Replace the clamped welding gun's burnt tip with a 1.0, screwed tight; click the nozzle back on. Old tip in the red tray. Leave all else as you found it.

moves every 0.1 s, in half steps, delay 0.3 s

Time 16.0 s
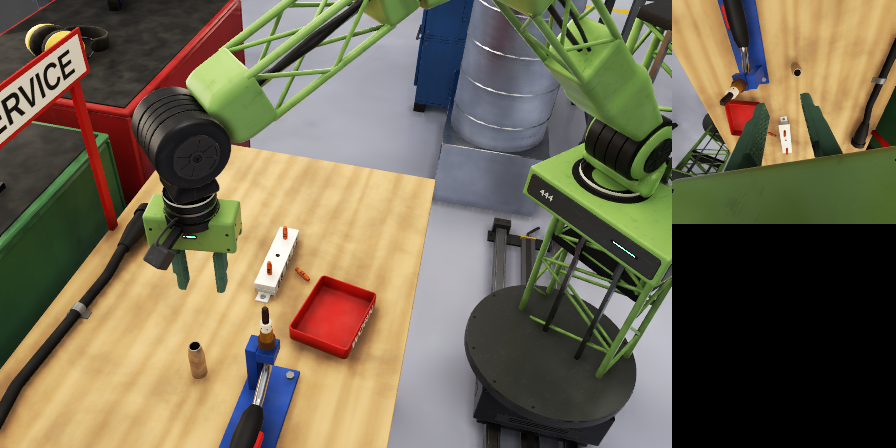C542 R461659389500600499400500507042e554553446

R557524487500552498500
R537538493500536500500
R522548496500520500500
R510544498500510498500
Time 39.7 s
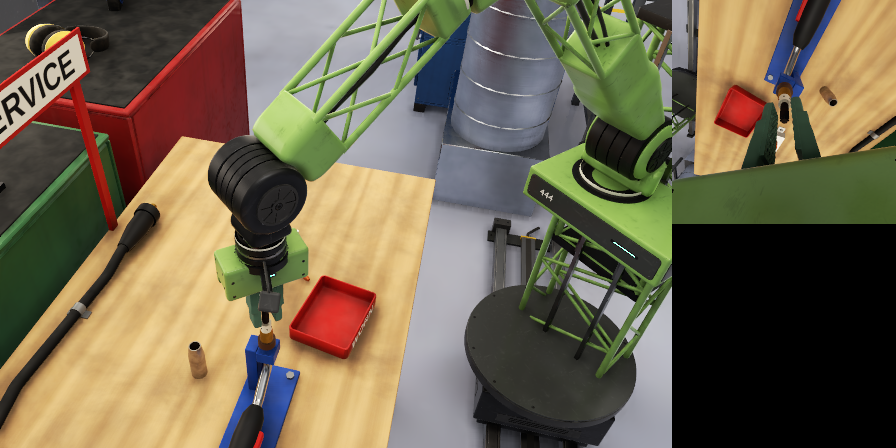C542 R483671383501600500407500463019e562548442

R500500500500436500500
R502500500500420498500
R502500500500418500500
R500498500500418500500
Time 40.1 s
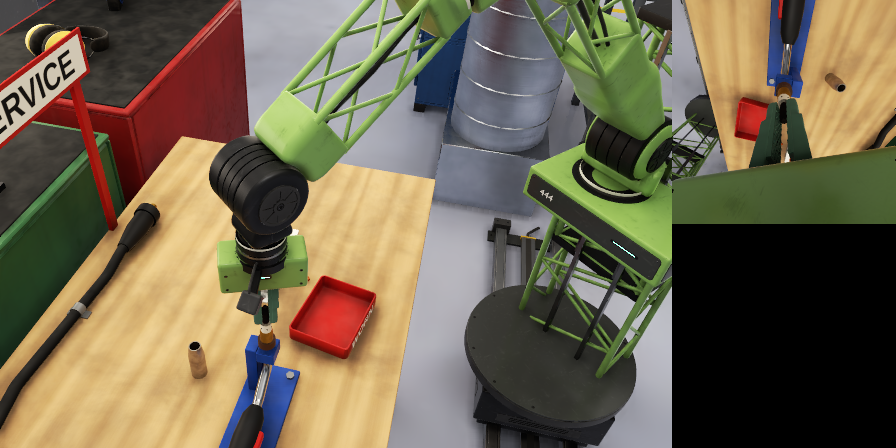C542 R483671383500600500403500477009e563548442

R500498500500418500500
R500498500500418500500
R502498500500418500500
R500498500500418500500
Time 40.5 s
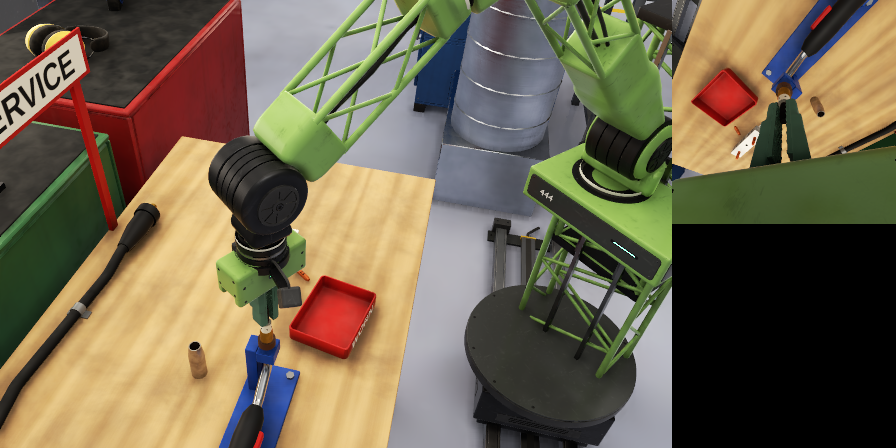C542 R483671384500600500434500425008e563548442

R500498500500418500500
R500498500500418500500
R500498500500420500500
R500498500500420500500
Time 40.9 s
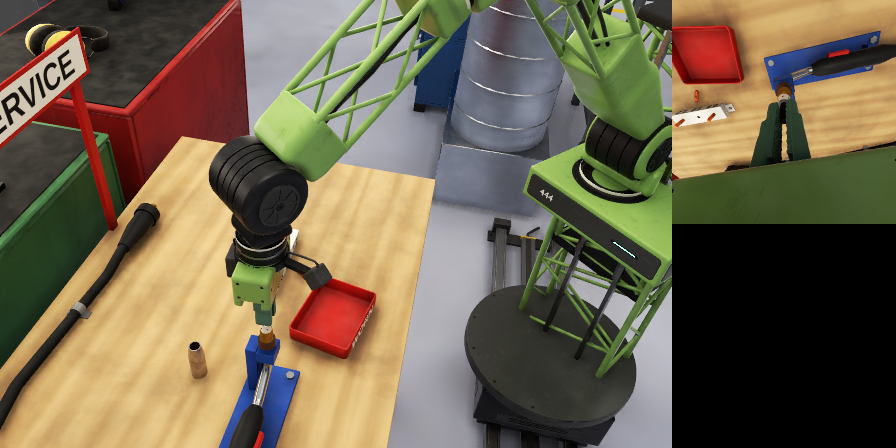C542 R483671384500600500490500401008e563548442

R500498500500418500500
R500498498500418500500
R500498498500418500500
R500498498500418500500
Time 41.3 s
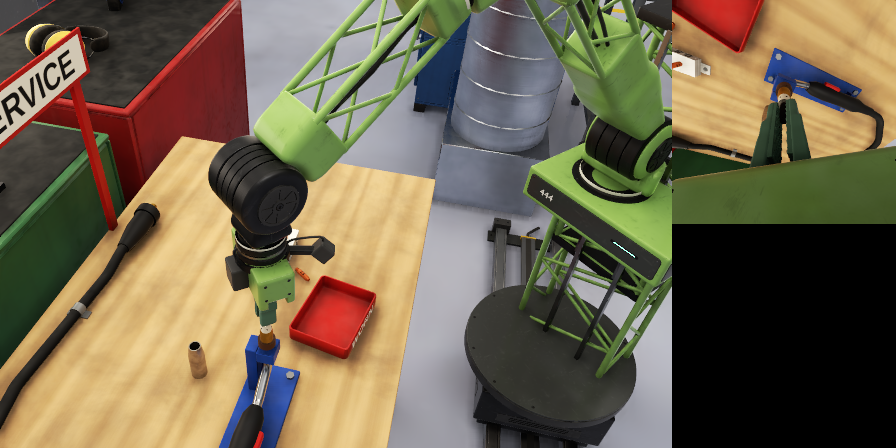C542 R483671384500600500549500413008e563548442

R500498498500418500500
R502498498500418500500
R502498498500418500500
R502498498500418500500
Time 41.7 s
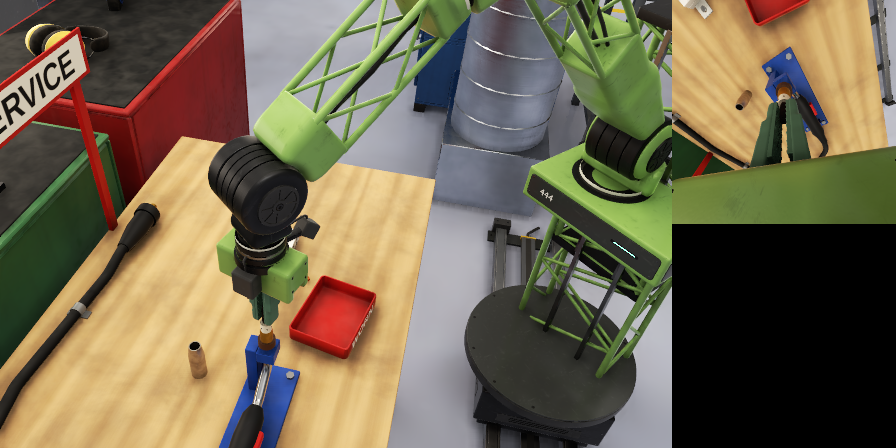C542 R483671384500600500590500457008e563548442

R502498498500420500500
R502498498500420500500
R502498498500418500500
R502498498500418500500
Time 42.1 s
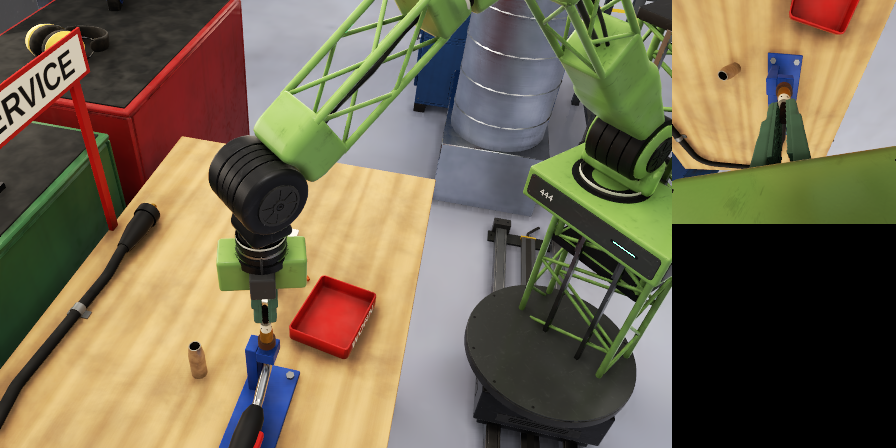C542 R482671384500600500598500517008e563548442

R502498498500418500500
R502498498500418500500
R502498498500418500500
R502498498500418500500
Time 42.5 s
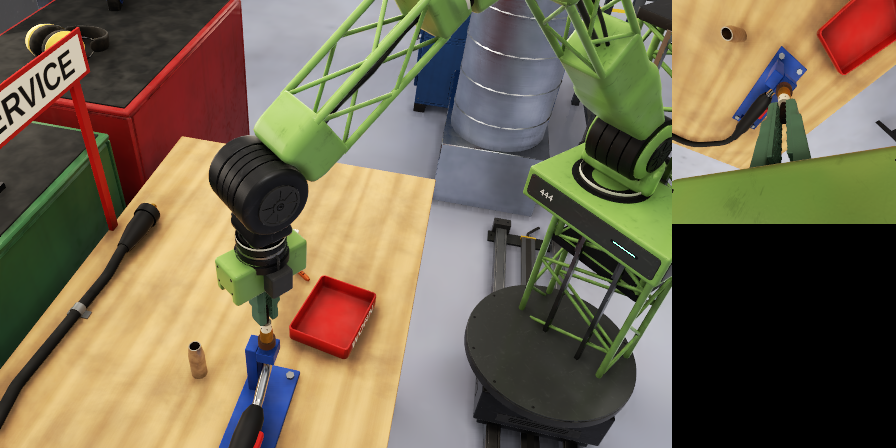C542 R482671384500600500571500571008e563548442

R502498498500418500500
R502498498500418500500
R502498500500418500500
R502498500500422500500
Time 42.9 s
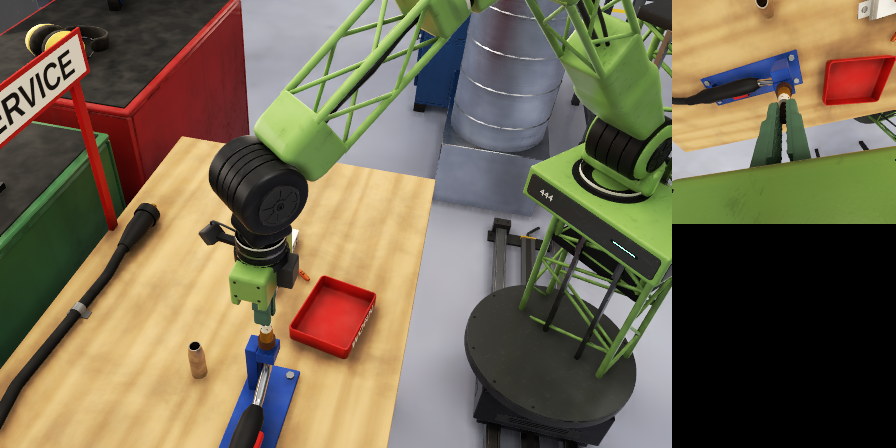C542 R482671384500600500517500599008e563548442

R502498500500446500500
hold
hold
hold
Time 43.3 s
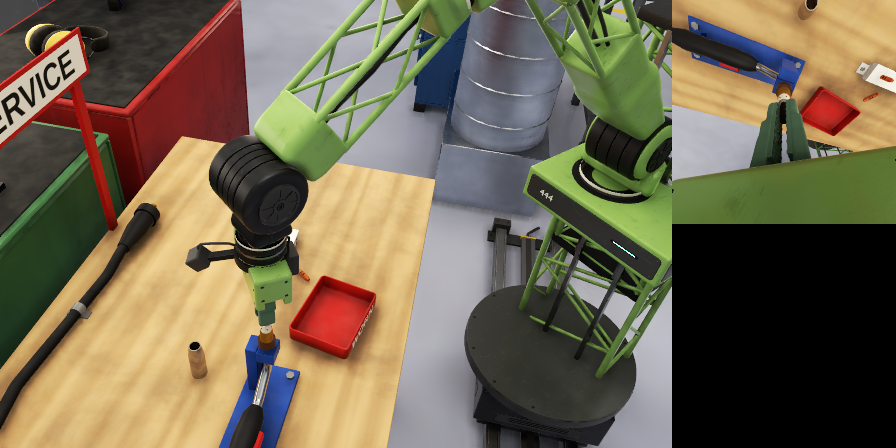C542 R482671384499600500460500592008e563548442

R502500500500534500511
R502500500500568500500
R502500500500582500500
R500500500500584500500
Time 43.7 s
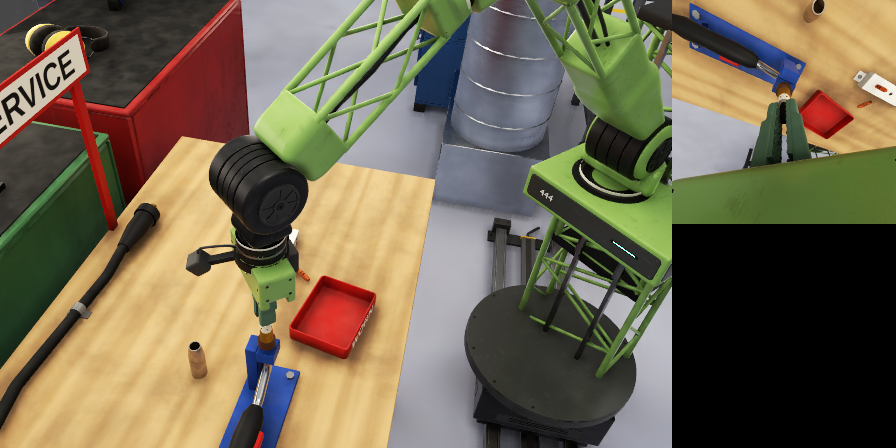C542 R482671384499600500458500591008e563548442

R500500500500584500500
R500500500500582500500
R500500500500580500500
R500500500500582500500
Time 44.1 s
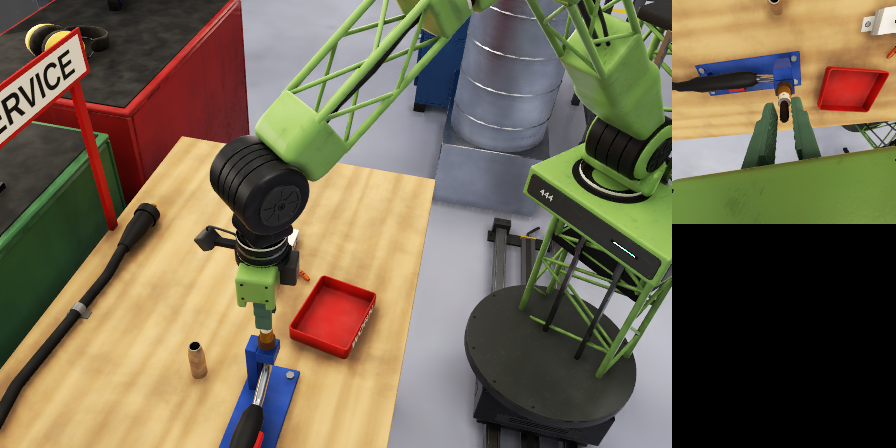C542 R483671383500600500517500598019e563548442

R500500500500582500500
R500500500500582500500
R500500500500582500500
R500500500500580500500
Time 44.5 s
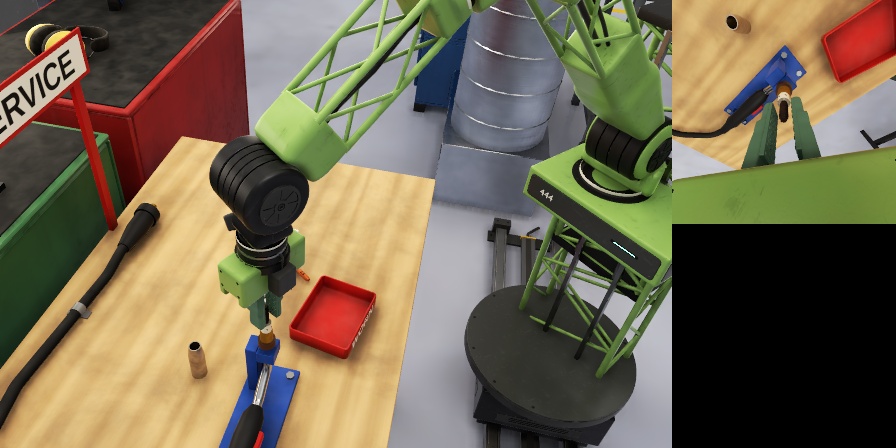C542 R483671383500600500571500570019e563548442

R500500500500580500500
R500500500500582500500
R500500500500582500500
R500500500500582500500
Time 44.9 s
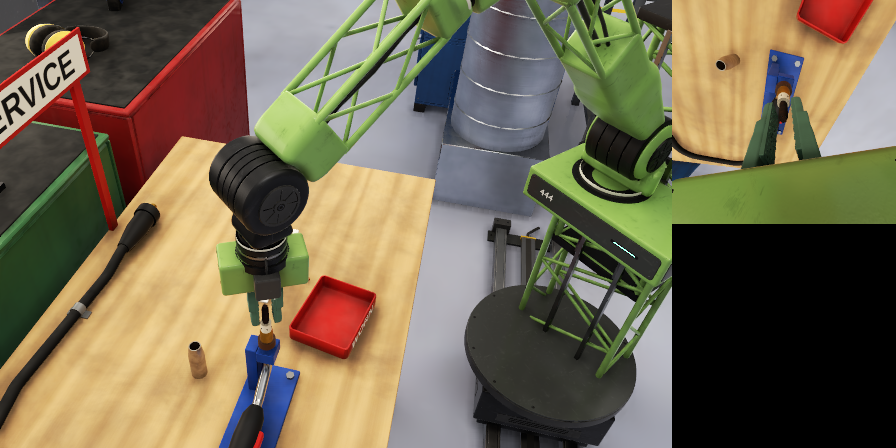C542 R483671383500600500599500517019e563548442

R500500500500582500500
R500500500500582500500
R500500500500582500500
R500500500500580500500
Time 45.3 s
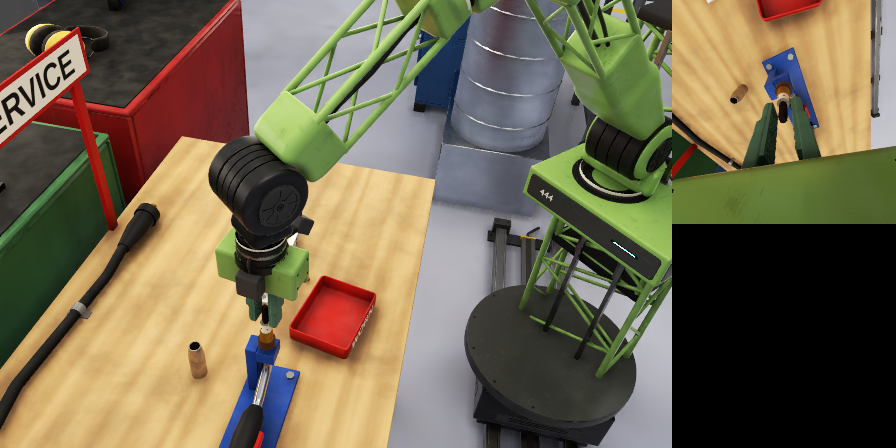C542 R483671383500600500593500463019e563548442

R500500500500580500500
R500500500500582500500
R500500500500582500500
R500500500500582500500
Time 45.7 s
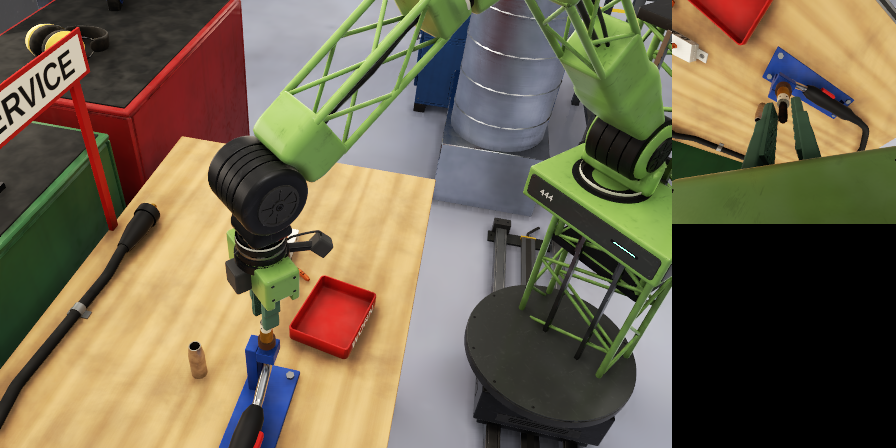C542 R483671383500600500555500417019e563548442

R500500500500582500500
R500500500500582500500
R500498500500580500500
R500500500500580500500
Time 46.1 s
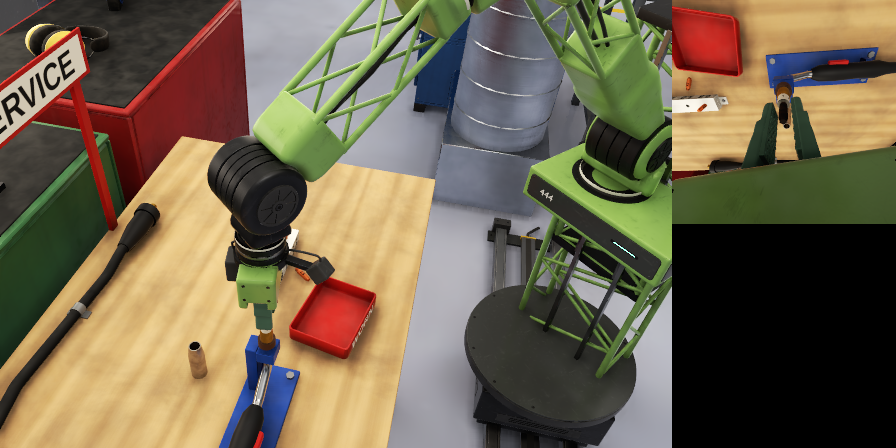C542 R483671383500600500489500401019e563548442

R500500500500582500500
R500500500500582500500
R500500500500582500500
R502500500500582500500
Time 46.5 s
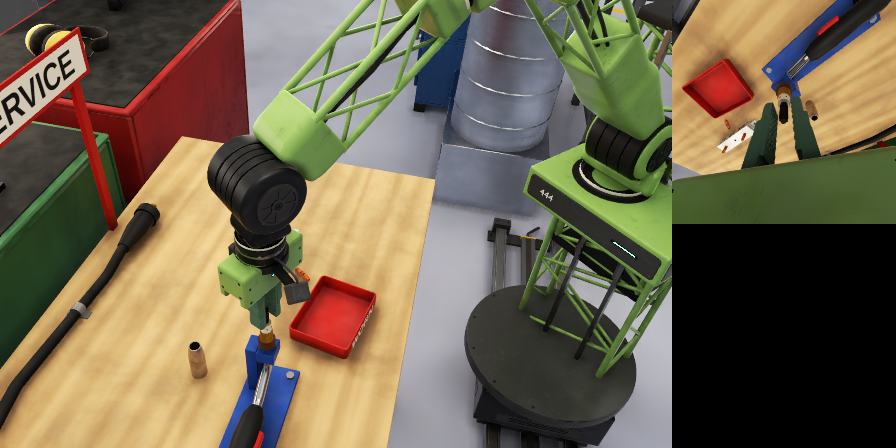C542 R483671383501600500434500425019e563548442

R500500500500582500500
R500500500500550502481
R500500500500486500500
R500500500500436500500
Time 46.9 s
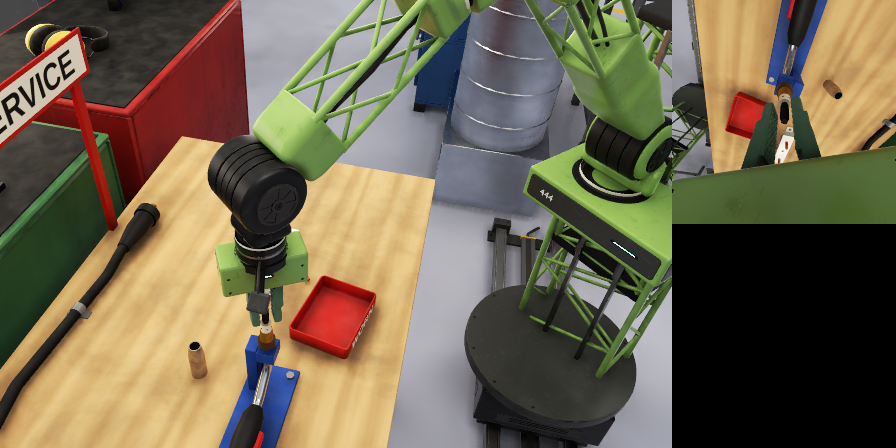C542 R483671383501600500403501478019e563548442

R500498500500420500500
R502498500500418500500
R502498500500416500500
R500498500500418500500
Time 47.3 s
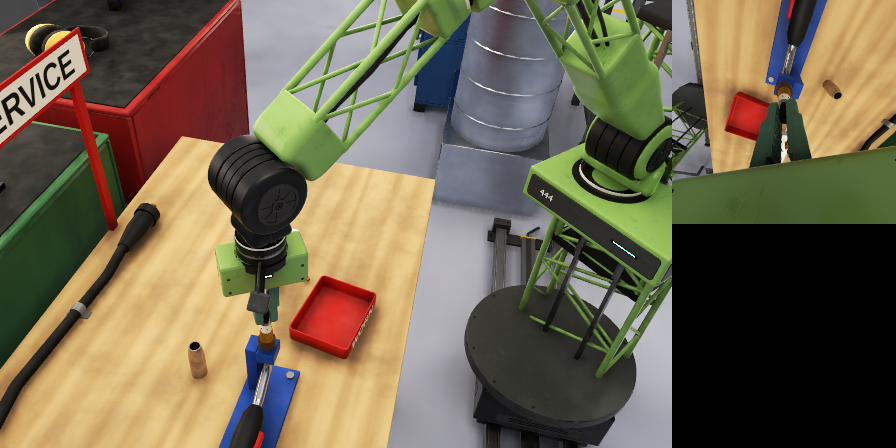C542 R483671383500600500407500462009e563548442

R500498500500418500500
R500498500500418500500
R500498500500418500500
R500496500500418500500
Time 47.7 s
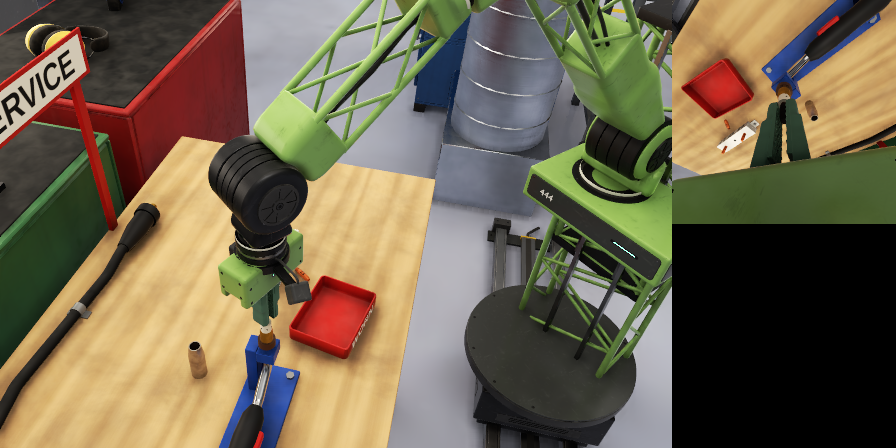C542 R483671384500600500446500416008e563548442

R500496500500418500500
R500496500500420500500
R500496500500420500500
R500496498500418500500
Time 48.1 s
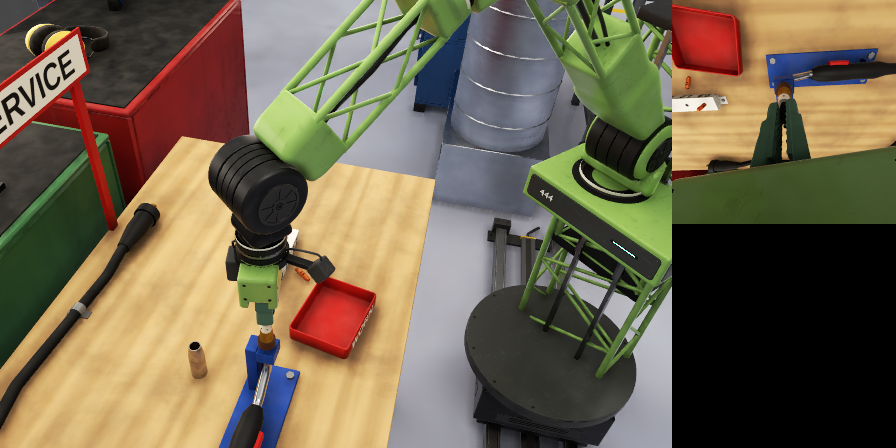C542 R483671384500600500505500400008e563548442

R500496498500418500500
R500496498500418500500
R500496498500418500500
R500496498500418500500
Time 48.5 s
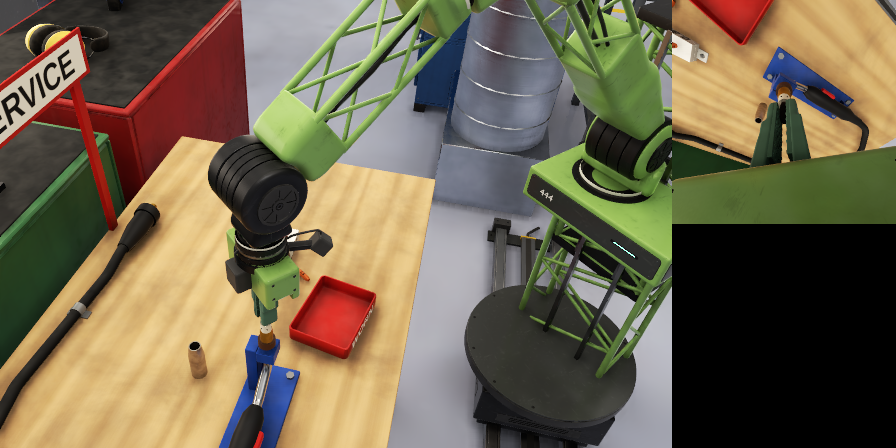C542 R483671384500600500562500421008e563548442

R500496498500418500500
R502494498500418500500
R502494498500418500500
R502494498500420500500
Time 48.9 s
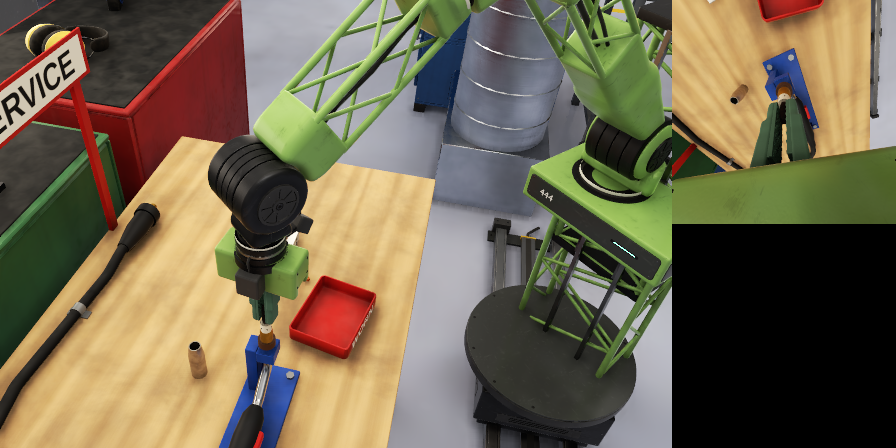C542 R483671384500600501596500472008e563548442

R502494498500420500500
R502494498500418500500
R502494498500418500500
R502494498500418500500
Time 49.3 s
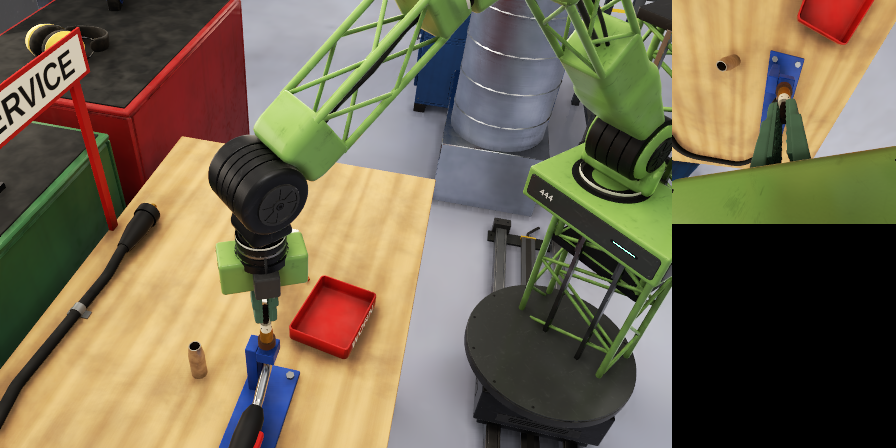C542 R482671384500600501597500524008e563548442

R502494498500418500500
R502494498500418500500
R502494498500418500500
R502494498500418500500
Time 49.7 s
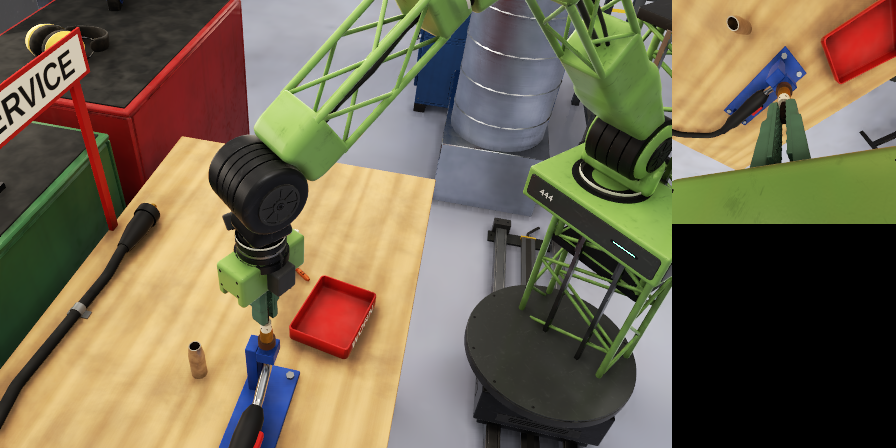C542 R482671384500600500559500581008e563548442

R504492497500418500500
R504494499500418500500
R502500500500422498500
R498502500500446498500
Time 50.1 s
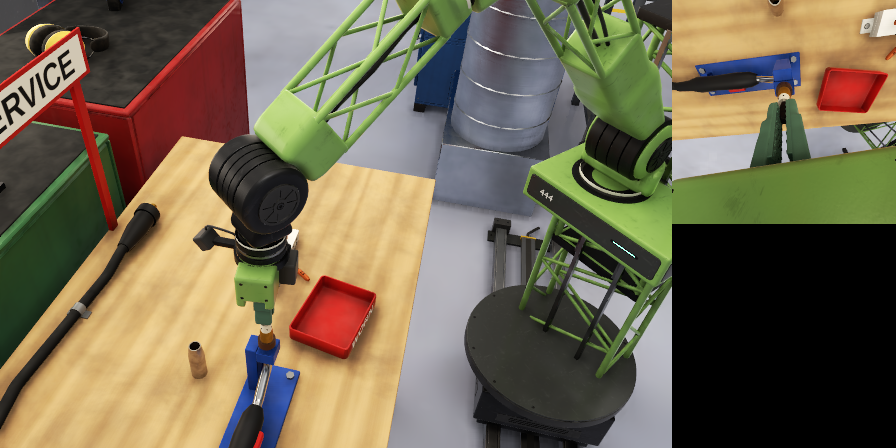C542 R482671384499600500509500600008e563548442

R498500500500478500500
hold
hold
R505484507500504500500
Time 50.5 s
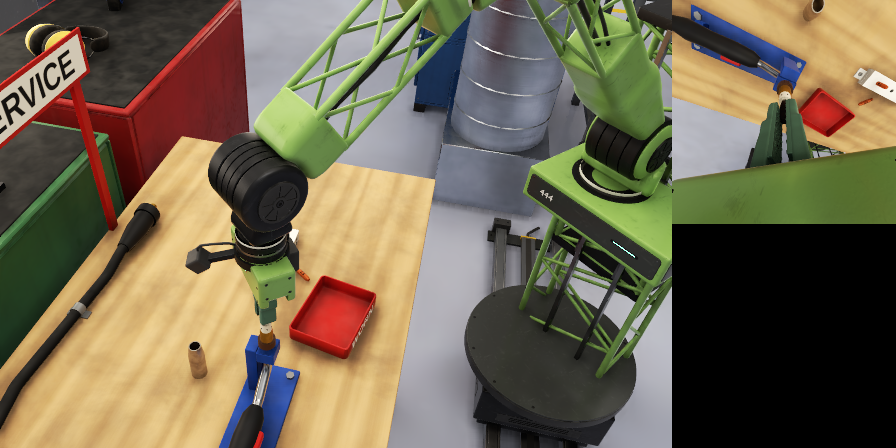C542 R483670383500600500456500590008e563548442

R514474518500508500500
R528502537500518500500
R541548555500528500500
R547568564500532500500
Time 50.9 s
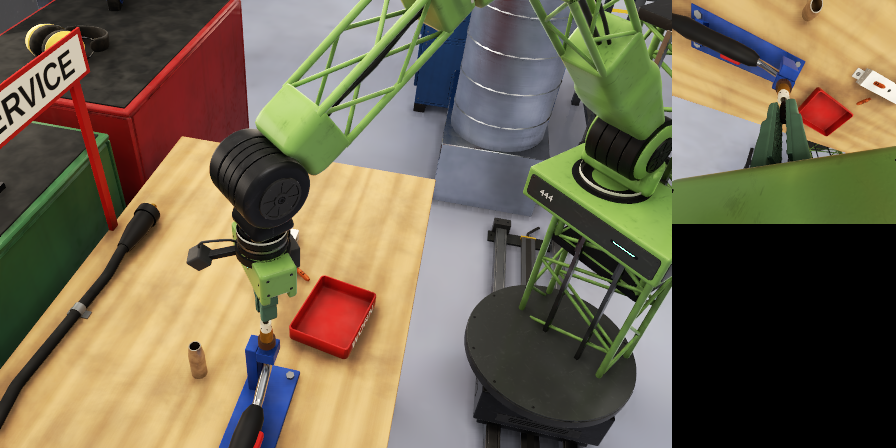C542 R483668384500600500457500590008e564547443

R550568568500532500500
R550568568500532500500
R550568568500532500500
R547564564500532500500
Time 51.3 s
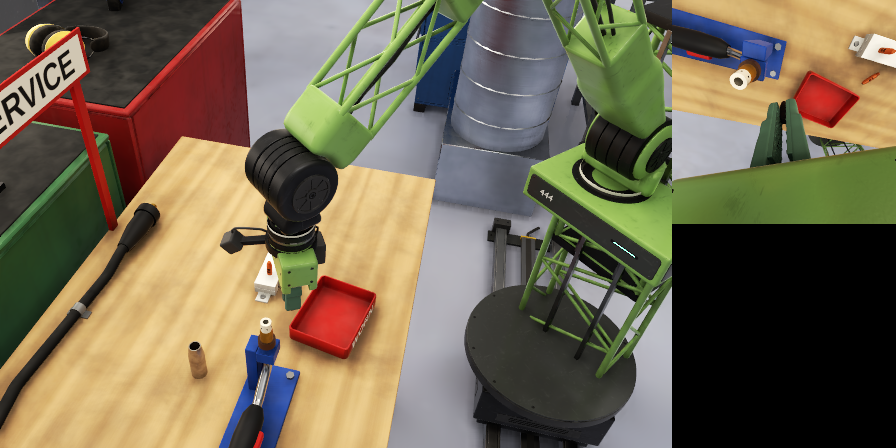C542 R492677396499600500476500597008e567542447

R544562559502530498500
R538552552502524498500
R530542541500520500500
R520528529500514500500
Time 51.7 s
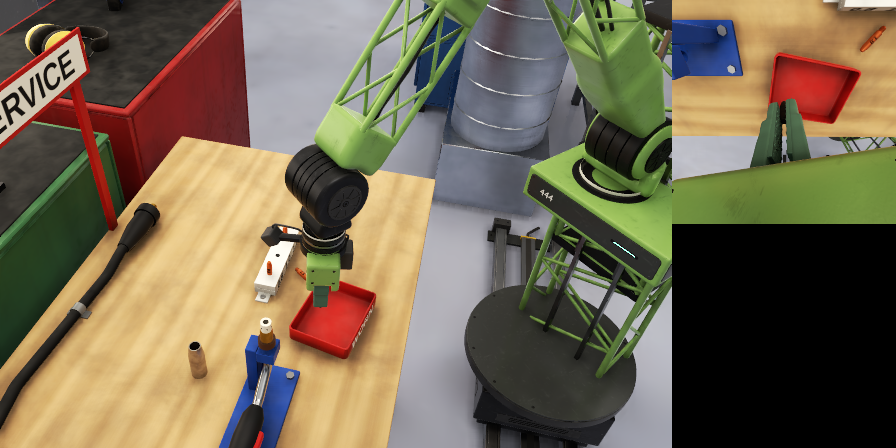C542 R503692410499600499500501600008e566541451

R511516516500508500500
R505506507
hold
hold
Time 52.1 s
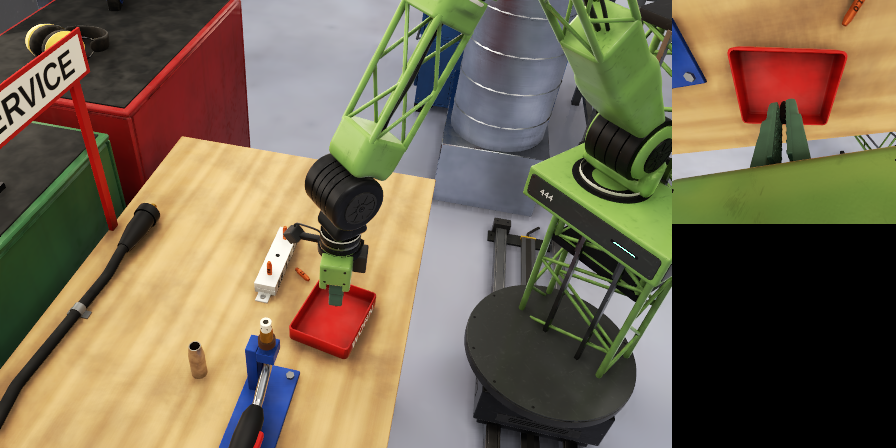C542 R509700418500600500514500599008e564541453

R500500500
hold
R500504500
R500512500
R500528500
R500542500
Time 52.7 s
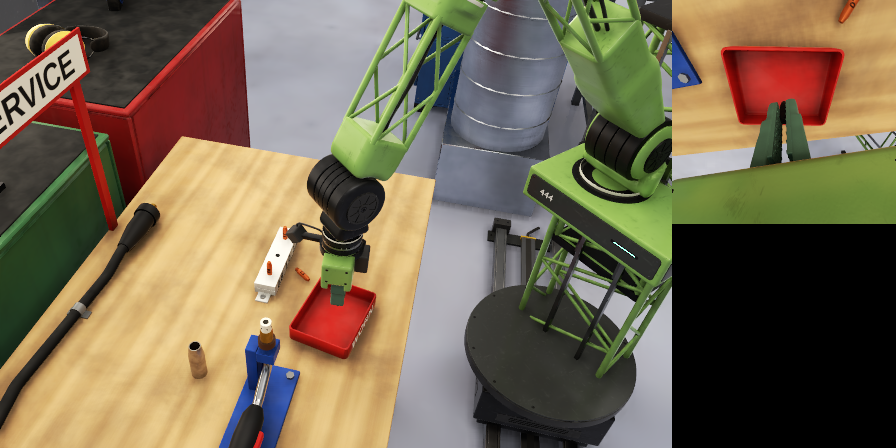C542 R509701419499600500514500599008e564541453

R500544500
R500532500
R500516500
hold
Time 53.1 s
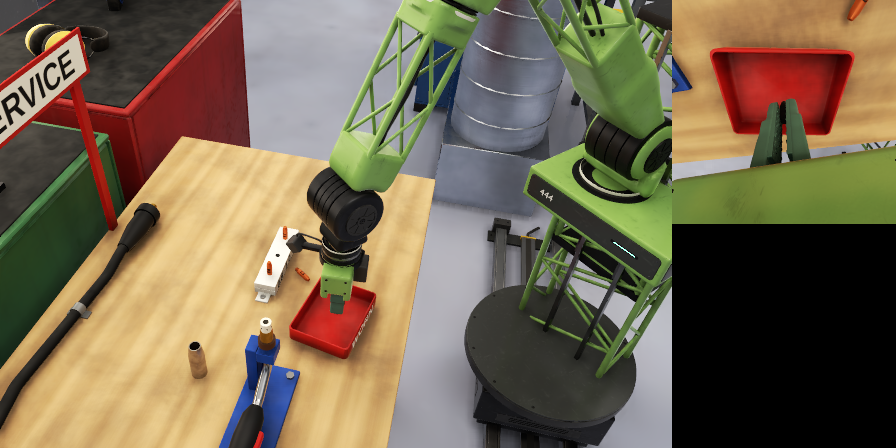C542 R509706419500600500514500599008e561545451

R500502500500500500516
hold
hold
hold
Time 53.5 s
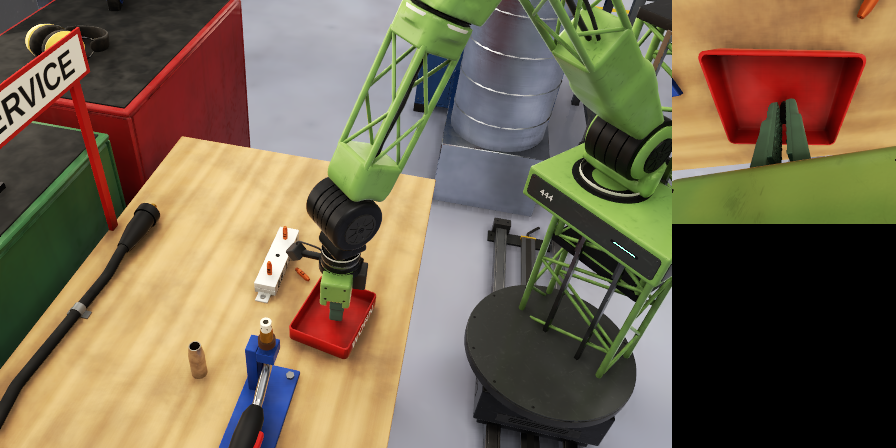C542 R509711419499600500514500599008e558547450

hold
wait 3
R500476500
R497456505500504500500
R487458527500520500500
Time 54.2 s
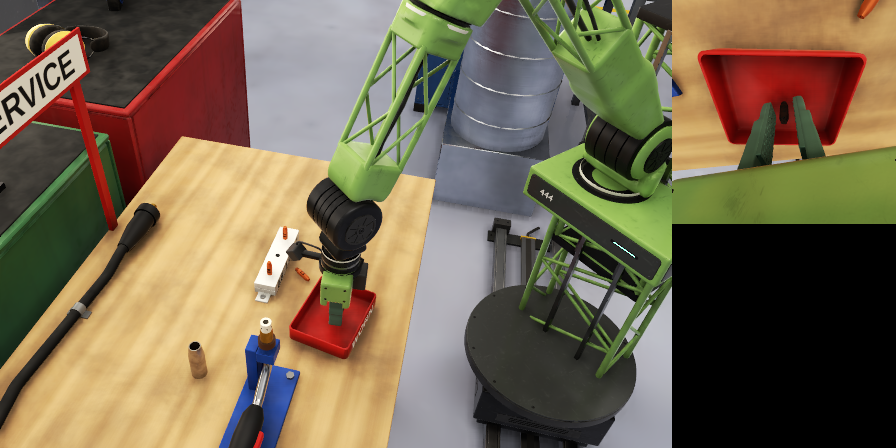C542 R509711419499600500514500599024e558547450

R471476550500538500500
R460492569500552500500
R459500575500558500500
R461506571500554500500
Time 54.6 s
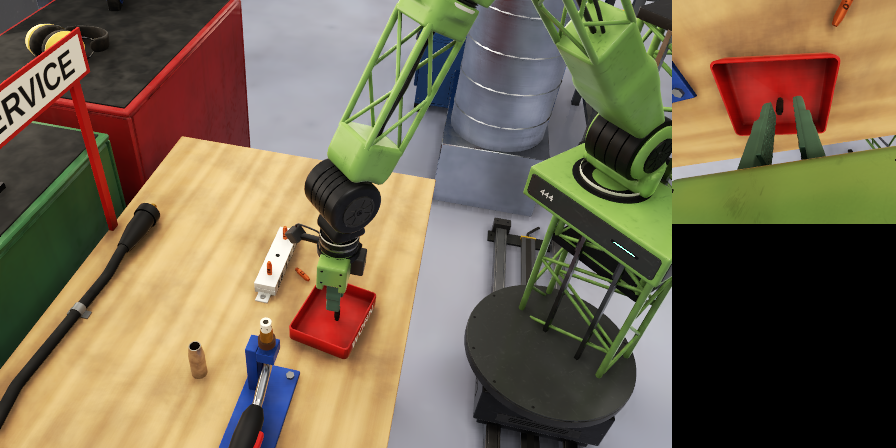C542 R507704423499600500524500597024e561543453

R465504562500546500500
R473504548502538500500
R479504539502530500500
R484502525500520500500
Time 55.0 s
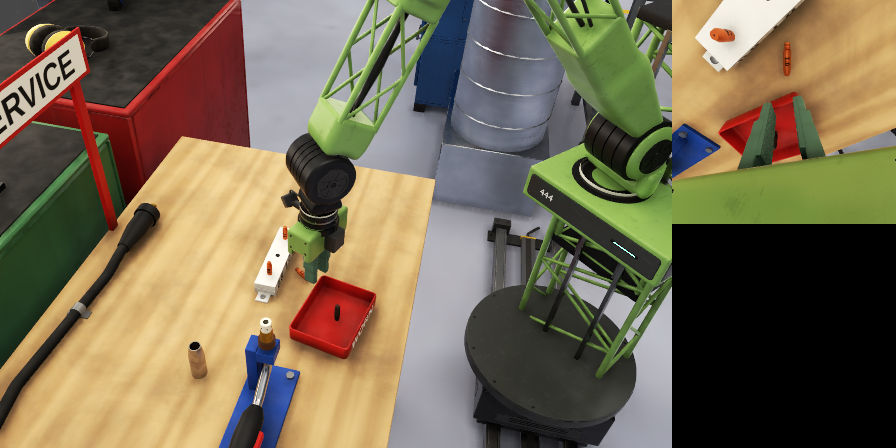C542 R499704438499600500560501580024e556543464

R491500516500510500500
R497502507500504500500
hold
hold
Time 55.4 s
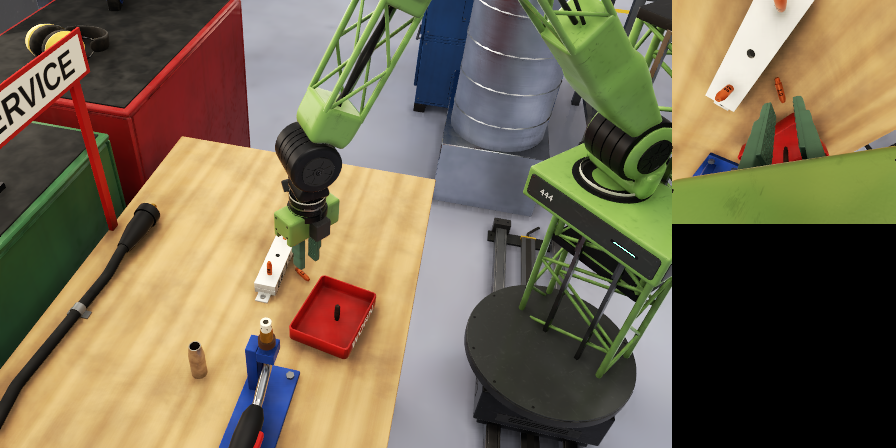C542 R494704446500600500575500566024e553544469

hold
R498500500500500500493
R498502500
R496506499
R494512499
R494526499
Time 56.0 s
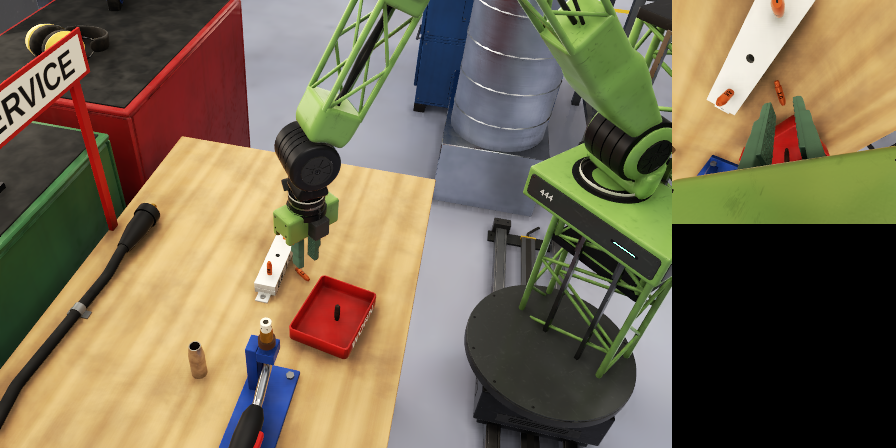C542 R494704446500600500576500565024e552544470

R498538500
R500540500
R500532500
R500520500
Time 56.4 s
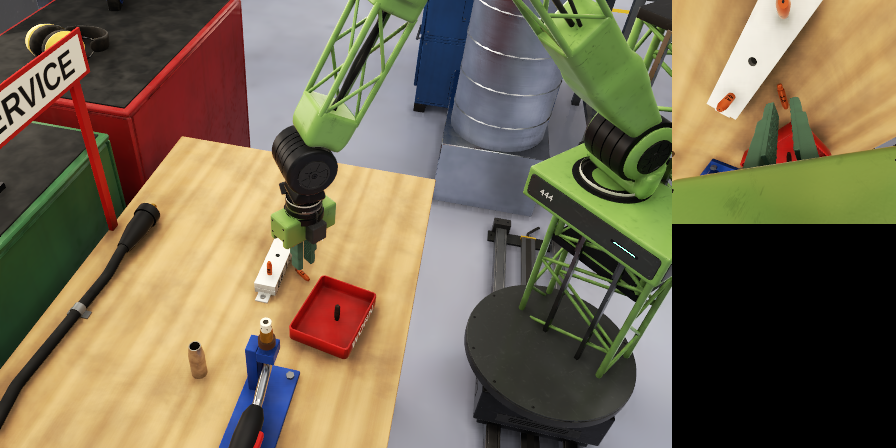C542 R493707446500600500576500565017e550546469

R500510500
hold
hold
R500500500500500500483
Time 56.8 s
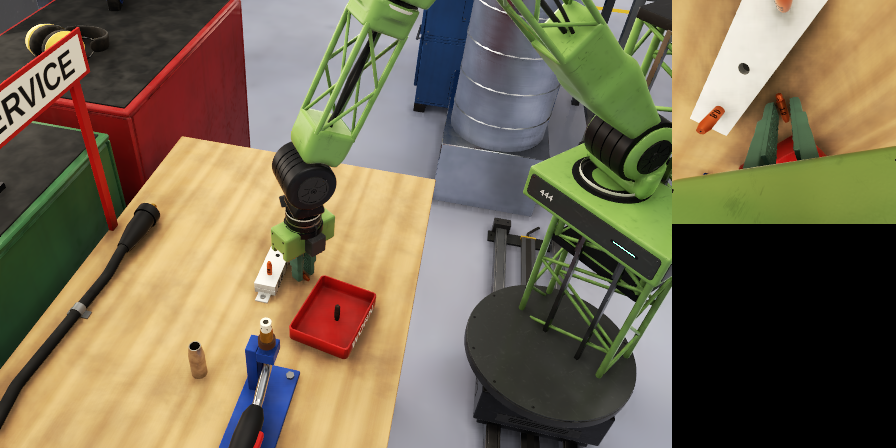C542 R493714446500600500576500565017e546551467

hold
hold
hold
hold
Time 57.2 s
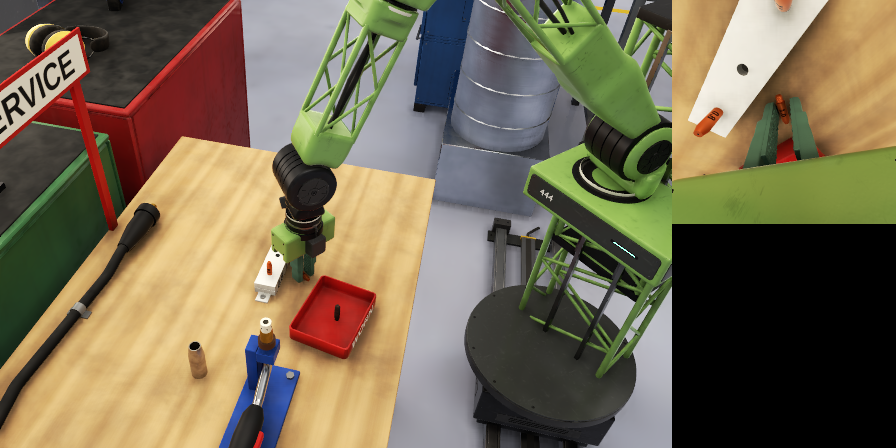C542 R493715446500600500576500565017e546551467

hold
hold
hold
R500476500
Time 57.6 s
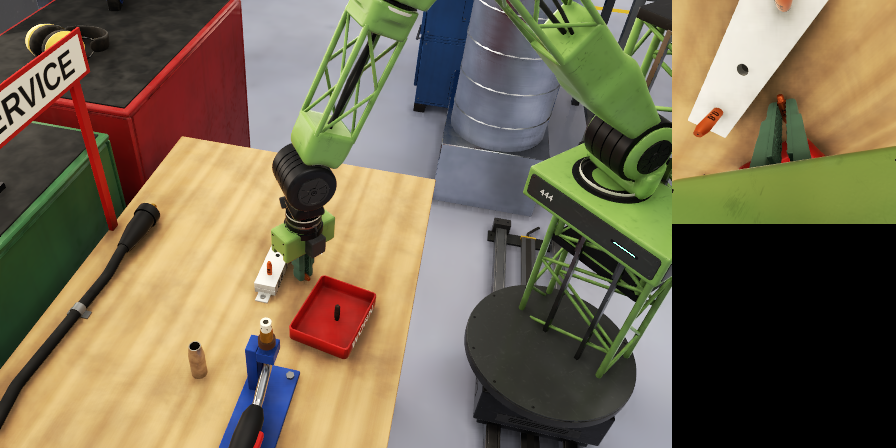C542 R493715446500600500576500565008e546551467

R499452496500500498500
R501434482498504490500
R499432462495510476500
R498436435487516464500
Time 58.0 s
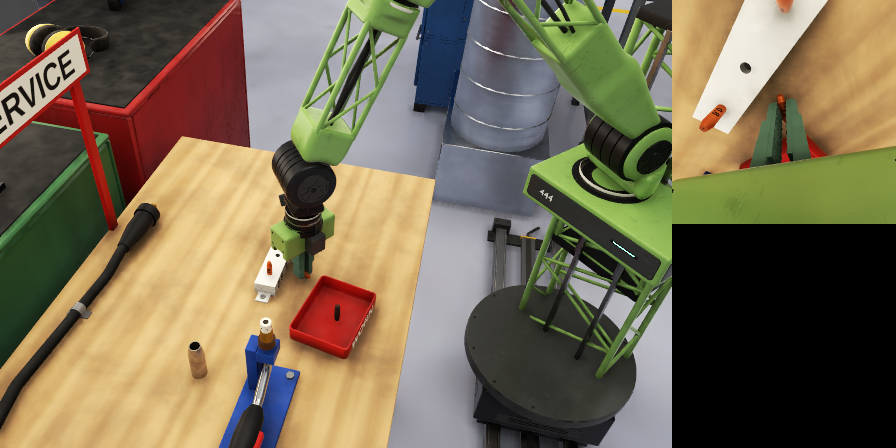C542 R493712446500600500576500565008e547550468

R498442415479520453500
R498444403470518449500
R495442399462516448500
R493438400454514450500
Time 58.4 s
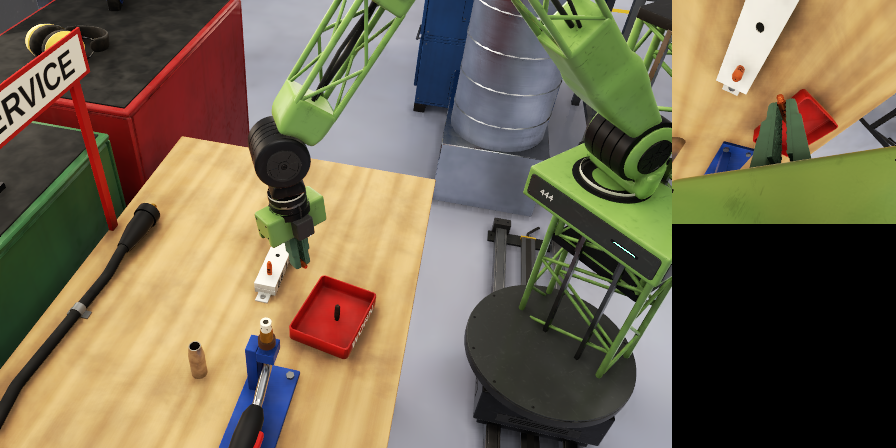C542 R493697435519598493580489559008e550546468

R491438398446512453500
R491434398439512457500
R489430398434512462500
R483430401428510467500
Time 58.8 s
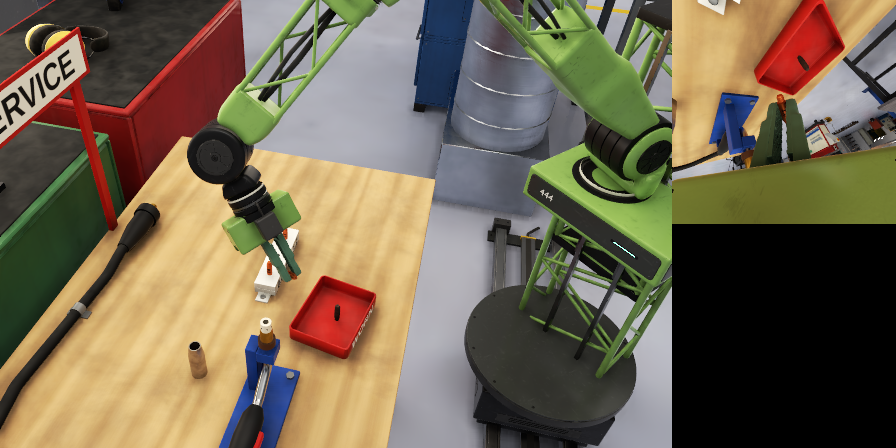C542 R491684414550579463580476555008e541555468

R482428404423508472500
R481434412424508476500
R482448426433510482500
R489480455457508490500
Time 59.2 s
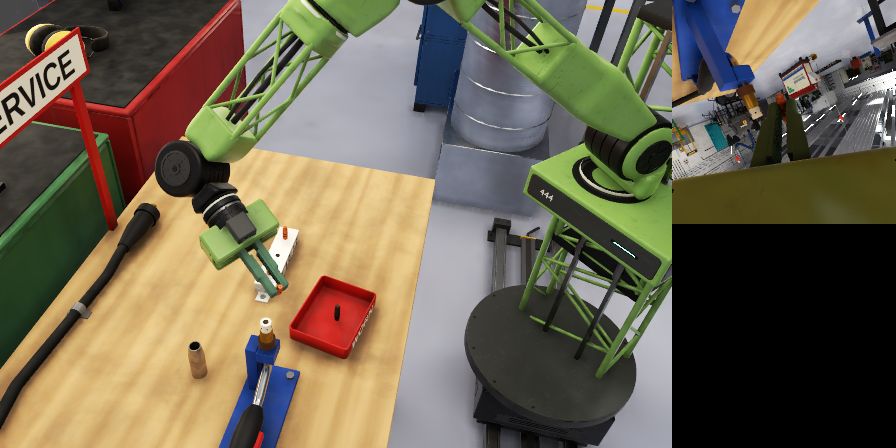C542 R489669392562537431578484561008e532567466

R497508482481504496500
R499514496
hold
hold
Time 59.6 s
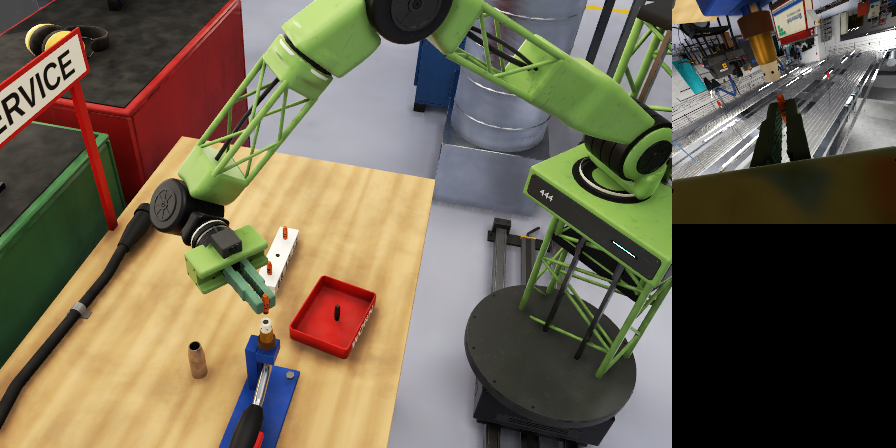C542 R486661380560502420580500560008e525578461

hold
hold
hold
R500504500
R500508500
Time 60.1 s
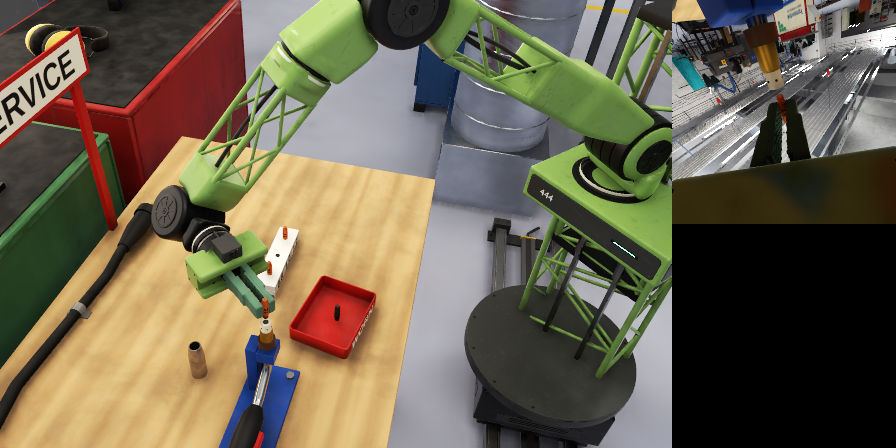C542 R486662380560500420580501560008e524580460

R500510500
R500512500
R500512500
R500510500
R500506500
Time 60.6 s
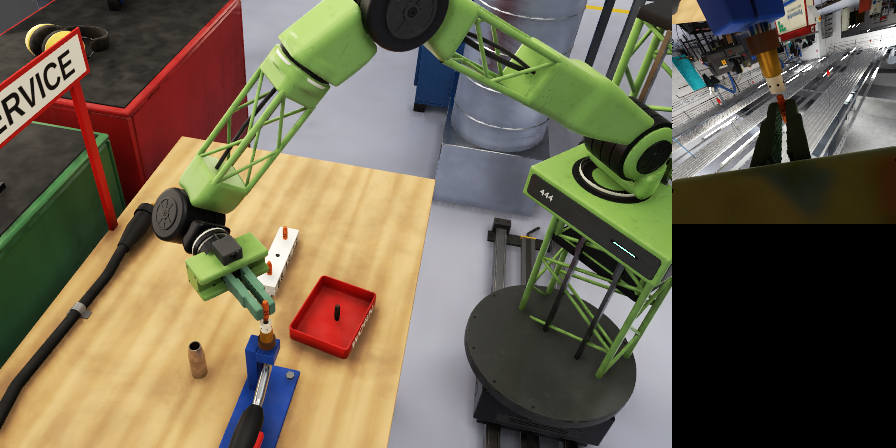C542 R486663380560500420580501560008e524581460

R500504500
hold
hold
R502504500500500500513
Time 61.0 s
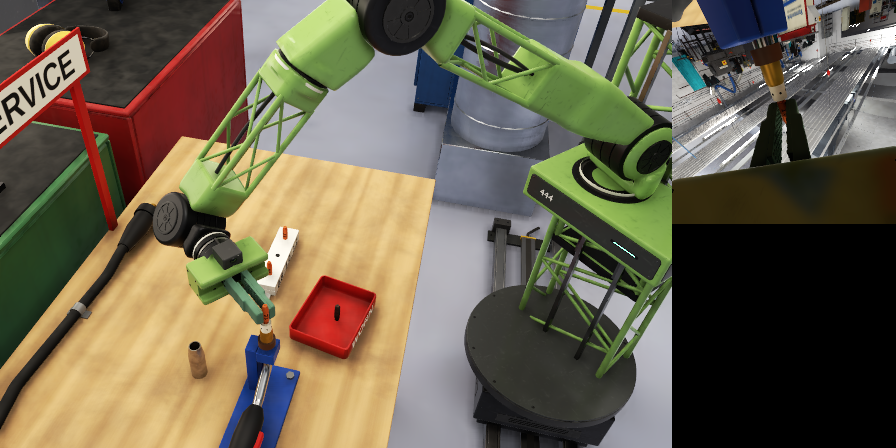C542 R485665380560500420580500560008e523582460

hold
R500502500
hold
R500488500
